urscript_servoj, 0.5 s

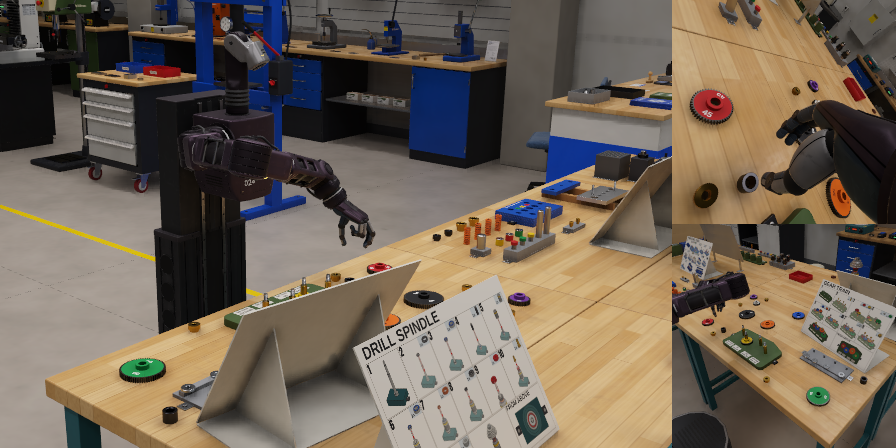R joints 99 24 -110 124 -130 60 -100, 423 51 977, -1 0 -100, 82 57 -1, 42, tips 12 12 104, 20 66 105, 5 67 105, -8 34 56, -18 33 50. Torso joints 690. Base. Camera 1747 -1627 1671, -61 74 -29, 77 64 2
servoj([1.7328, 0.4147, -1.9237, 2.1634, -2.2745, 1.0463, -1.7425])
rq_move(122)
set_thumb([0.012, 0.012, 0.104])
set_index([0.020, 0.066, 0.105])
set_middle([0.005, 0.067, 0.105])
set_ring([-0.008, 0.034, 0.056])
set_little([-0.018, 0.033, 0.050])
set_torso([0.690])
set_base([0.000, 0.000, 0.0000])

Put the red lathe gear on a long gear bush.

servoj([1.6222, 0.0548, -1.8918, 1.9002, -2.3078, 1.1157, -1.6437])
set_thumb([0.012, 0.012, 0.105])
set_index([0.020, 0.067, 0.105])
set_middle([0.005, 0.066, 0.105])
set_ring([-0.008, 0.033, 0.056])
set_torso([0.692])
set_base([0.000, 0.000, 0.0001])
